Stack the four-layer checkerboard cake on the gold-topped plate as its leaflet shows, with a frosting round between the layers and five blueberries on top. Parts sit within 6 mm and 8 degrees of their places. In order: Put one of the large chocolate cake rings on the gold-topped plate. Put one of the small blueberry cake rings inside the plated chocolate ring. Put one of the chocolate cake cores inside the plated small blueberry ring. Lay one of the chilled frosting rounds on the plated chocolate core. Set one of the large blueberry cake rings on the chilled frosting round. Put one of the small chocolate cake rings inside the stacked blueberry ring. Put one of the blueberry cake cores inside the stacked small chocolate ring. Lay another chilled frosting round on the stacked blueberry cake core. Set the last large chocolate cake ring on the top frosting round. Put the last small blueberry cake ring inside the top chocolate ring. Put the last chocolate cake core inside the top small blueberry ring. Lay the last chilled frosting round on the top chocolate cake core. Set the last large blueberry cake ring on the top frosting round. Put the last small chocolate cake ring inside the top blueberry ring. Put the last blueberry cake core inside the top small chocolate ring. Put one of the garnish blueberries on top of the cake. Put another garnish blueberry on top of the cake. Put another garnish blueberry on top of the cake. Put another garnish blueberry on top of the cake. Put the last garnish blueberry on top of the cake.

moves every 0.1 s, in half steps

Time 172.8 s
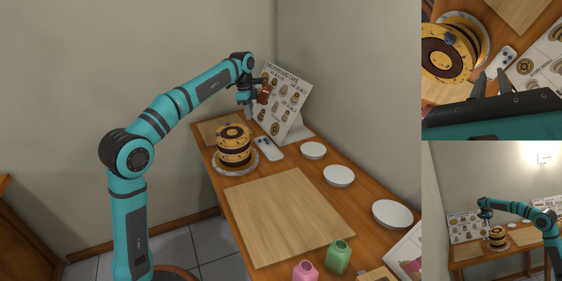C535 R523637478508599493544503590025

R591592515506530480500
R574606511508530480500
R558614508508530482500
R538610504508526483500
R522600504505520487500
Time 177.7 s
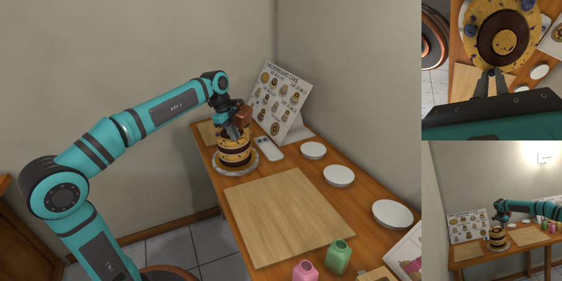C535 R503636443523597495566489574016

hold
hold
R499498499
hold
hold
R499480501499498499500
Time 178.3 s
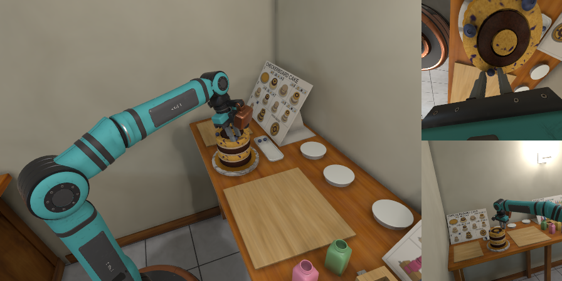C535 R503636443523597495566489574025

R504462507499496499500
R518450532495490497500
R537452561492482497500
R555466590486474496500
R565480604486470496500
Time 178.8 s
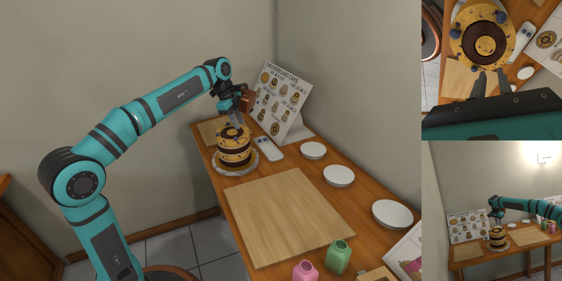C535 R509628454526596492557492582025

R566500608486470495500
R564518604487470494500
R560540597485470495500
R556560593486468494500
R550584582486468493500
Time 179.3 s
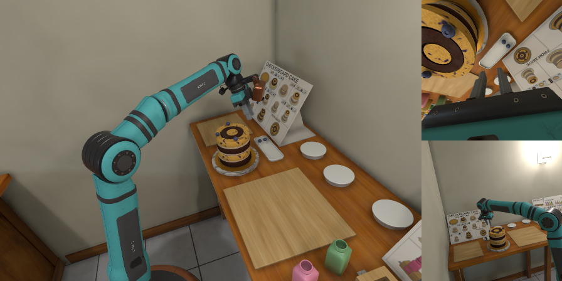C535 R523635476531594488536500593025

R544602568486468493500
R534616552485468493500
R524622539486468494500
R515616525488472495500
R509602512491478496500
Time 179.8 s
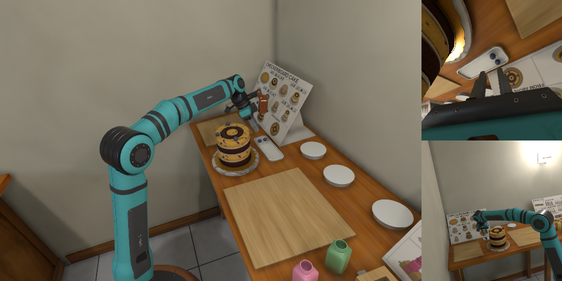C535 R529660486538591485514510599025

R505574505495486497500
R502546500
R500522500
hold
hold
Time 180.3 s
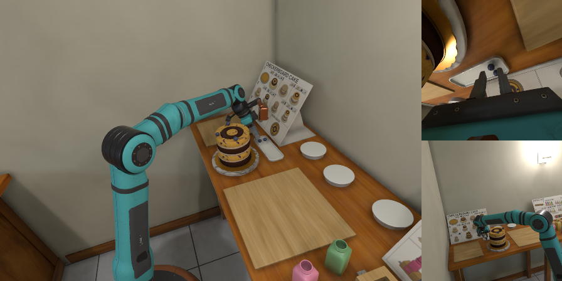C535 R530669487540591486510511599025

hold
R502506496
R505516493
R509522493
R509520493
R508516495
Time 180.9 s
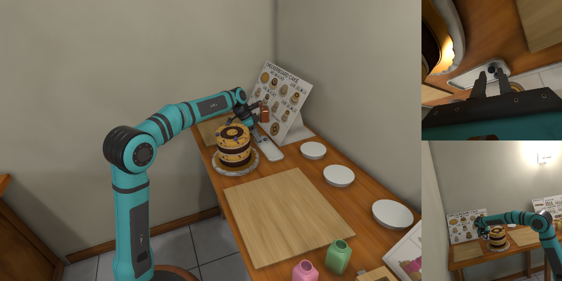C535 R531672486540591486510511599025

R506512495
R504508496
hold
hold
hold
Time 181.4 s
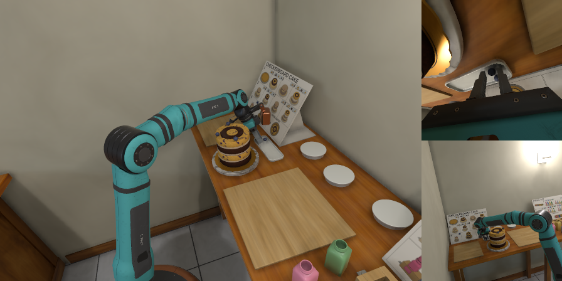C535 R532674486540591486510511599025

R500498500500498500488
hold
hold
hold
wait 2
R496482498
